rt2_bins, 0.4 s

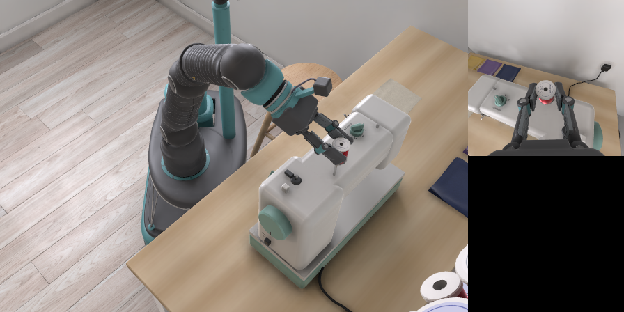R 552 395 366, 35 75 -56, 91 -42 0, 32. Camera 1099 227 1068, -60 -3 -80, 0 100 -4

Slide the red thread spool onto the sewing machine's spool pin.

0 127 128 110 128 128 128 203
